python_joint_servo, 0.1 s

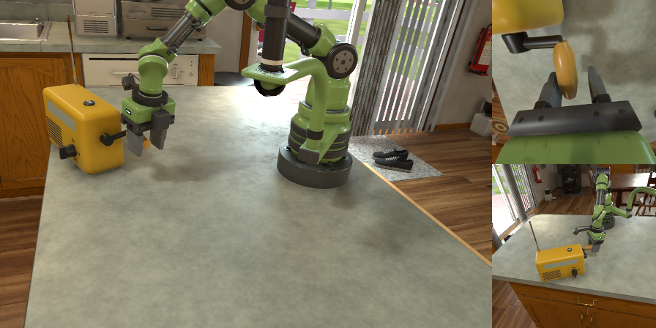R joints -43 57 81 -22 43 57, 303 257 85, 14 -2 -99, -28 -96 -2, 44. Camera -182 871 458, 34 -82 -47, -90 -42 9
arm.servo_j([-0.755, 0.996, 1.421, -0.384, 0.753, 0.988])
arm.gripper.move(0.044)

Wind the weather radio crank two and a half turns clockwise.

arm.servo_j([-0.759, 1.126, 1.368, -0.390, 0.677, 1.042])
